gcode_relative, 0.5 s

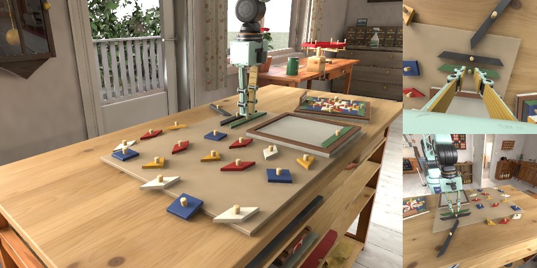R 764 190 888, 0 0 -100, 0 -100 0, 28. Camera 152 1123 1198, 63 -70 -35, -75 -67 -2

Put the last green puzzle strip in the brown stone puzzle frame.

G91 G1 X0.1 Y0.0 Z-11.8
